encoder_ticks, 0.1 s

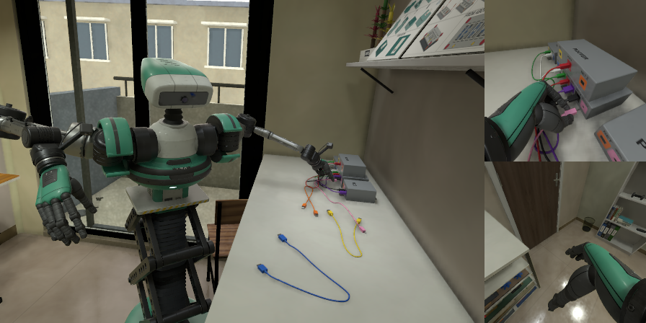R joints 63 117 -43 131 103 -47 53, 416 -336 215, 15 44 -88, 94 -34 -1, 96, tips 15 -12 123, 21 106 124, 4 106 125, -13 107 122, -28 104 102. L joints 95 140 -106 101 -146 54 -44, 86 816 40, 43 44 -79, 71 -71 0, 2, tips 16 -34 124, 16 -57 126, 7 -44 67, -10 -42 60, -22 -41 54. Torso joints 235. Base. Camera 1141 -395 568, -81 51 -29, 52 85 5
2761,3377,1558,3541,3220,1514,2655,96,15,-12,123,21,106,124,4,106,125,-13,107,122,-28,104,102,3130,3643,843,3201,391,2657,1545,2,16,-34,124,16,-57,126,7,-44,67,-10,-42,60,-22,-41,54,235,0,0,2048

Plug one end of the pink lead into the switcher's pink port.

2761,3377,1558,3541,3220,1514,2655,96,15,-12,123,21,106,124,4,106,125,-13,107,122,-28,104,102,3129,3642,844,3202,392,2658,1545,0,17,-38,123,16,-51,124,7,-44,67,-10,-42,61,-21,-40,55,235,0,0,2048
